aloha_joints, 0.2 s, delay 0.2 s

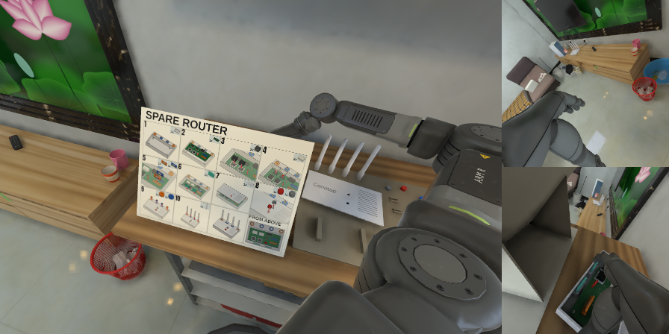R joints 82 91 -84 97 121 -54 -28, 416 -428 87, -14 25 -96, 89 46 -1, 96, tips 15 -36 107, 21 130 107, 4 130 108, -13 131 105, -31 125 83. L joints 85 103 -32 127 99 -95 37, 296 417 327, 0 0 -100, -98 -17 0, 96, tips 15 12 123, 21 -106 124, 4 -106 125, -13 -107 122, -28 -104 102. Torso joints 221. Base. Head -39 40. Camera 111 -54 531, 52 -48 -71, -63 -77 7
[1.479, 1.805, -0.565, 2.215, 1.726, -1.655, 0.642, 1.00, 0.015, 0.012, 0.123, 0.021, -0.106, 0.124, 0.004, -0.106, 0.125, -0.013, -0.107, 0.122, -0.028, -0.104, 0.102, 1.424, 1.583, -1.462, 1.692, 2.111, -0.949, -0.485, 1.00, 0.015, -0.036, 0.107, 0.021, 0.130, 0.107, 0.004, 0.130, 0.108, -0.013, 0.131, 0.105, -0.031, 0.125, 0.083, 0.221, 0.000, 0.000, 0.000, -0.686, 0.700]

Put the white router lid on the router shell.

[1.479, 1.805, -0.565, 2.215, 1.726, -1.655, 0.642, 1.00, 0.015, 0.012, 0.123, 0.021, -0.106, 0.124, 0.004, -0.106, 0.125, -0.013, -0.107, 0.122, -0.028, -0.104, 0.102, 1.392, 1.627, -1.454, 1.556, 2.295, -1.348, -1.125, 1.00, 0.015, -0.036, 0.107, 0.021, 0.130, 0.107, 0.004, 0.131, 0.108, -0.013, 0.131, 0.105, -0.031, 0.125, 0.083, 0.221, 0.000, 0.000, 0.000, -0.686, 0.700]
